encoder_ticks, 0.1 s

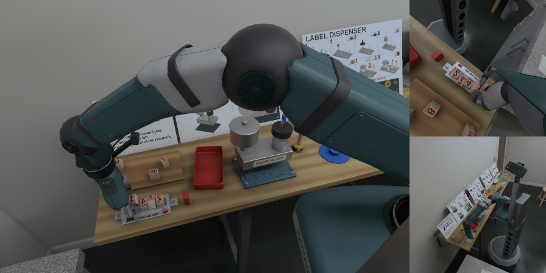R joints -79 55 65 61 -113, 212 601 65, 59 10 -80, -78 -18 -59, 0, tips 19 55 116, 24 88 99, 5 41 64. Torso joints 684. Camera -148 335 576, 75 10 -66, 6 -100 -7
1147,2679,2791,2737,766,0,19,55,116,24,88,99,5,41,64,684

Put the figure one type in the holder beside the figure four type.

1147,2683,2785,2743,772,0,21,65,109,24,83,99,5,41,64,684
